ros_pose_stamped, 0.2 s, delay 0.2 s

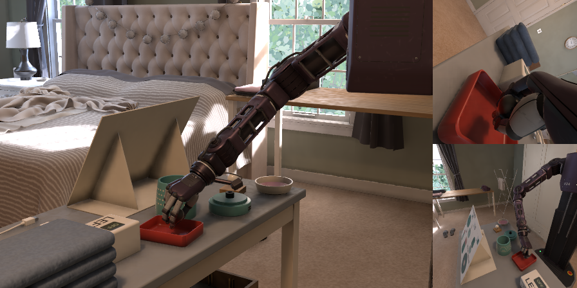R 509 -7 40, 38 13 -92, 22 95 23, 12, tips 13 28 103, 20 52 105, 5 54 103, -8 35 48, -18 34 43. Base. Camera -31 1165 516, 34 -91 -22, -94 -35 -1
pose: {position: {x: 0.5088, y: -0.0074, z: 0.0399}, orientation: {x: 0.132, y: 0.970, z: 0.093, w: 0.181}}
gripper: {position: 0.0117}
thumb: {thumb_x: 0.0126, thumb_y: 0.0285, thumb_z: 0.1025}
index: {index_x: 0.0196, index_y: 0.0520, index_z: 0.1045}
middle: {middle_x: 0.0048, middle_y: 0.0536, middle_z: 0.1034}
ring: {ring_x: -0.0081, ring_y: 0.0346, ring_z: 0.0476}
little: {little_x: -0.0181, little_y: 0.0340, little_z: 0.0432}
base: {forward: 0.0000, left: 0.0000, turn_left: 0.000}

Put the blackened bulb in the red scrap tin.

pose: {position: {x: 0.5001, y: -0.0020, z: 0.0280}, orientation: {x: 0.132, y: 0.970, z: 0.093, w: 0.181}}
gripper: {position: 0.0088}
thumb: {thumb_x: 0.0126, thumb_y: 0.0294, thumb_z: 0.1022}
index: {index_x: 0.0197, index_y: 0.0520, index_z: 0.1045}
middle: {middle_x: 0.0048, middle_y: 0.0538, middle_z: 0.1029}
ring: {ring_x: -0.0082, ring_y: 0.0348, ring_z: 0.0474}
little: {little_x: -0.0181, little_y: 0.0351, little_z: 0.0432}
base: {forward: -0.0001, left: -0.0002, turn_left: 0.000}
